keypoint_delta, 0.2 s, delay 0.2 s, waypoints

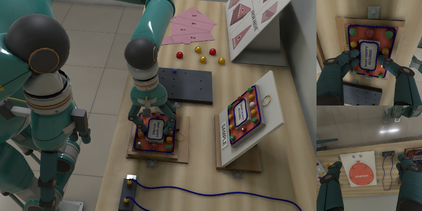R -132 479 365, 0 100 0, 15 0 99, 126, tips 0 -75 146, 12 74 147, -12 74 147. L 15 705 681, 16 99 -1, -99 16 7, 43, tips 0 29 145, 12 -31 147, -12 -31 147. Base. Camera 744, 2 68 74, 100 -3 0

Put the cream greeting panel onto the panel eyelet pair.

R500500500 L506483499487500502497504502t500502500i500501500m500501500 B500500500
